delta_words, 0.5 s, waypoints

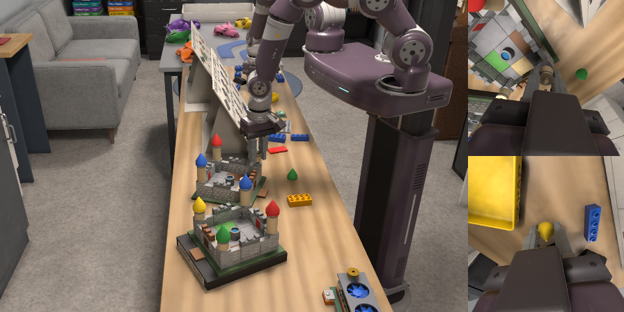R 87 755 1966, 0 100 0, -96 0 29, 31. L 67 678 1228, -1 100 1, 89 0 46, 24. Base. Camera 770, 0 48 88, 100 0 0

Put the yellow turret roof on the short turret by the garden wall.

R right 0 tipaway 0 close 31 L down 17 away 1 tipaway 0 close 24
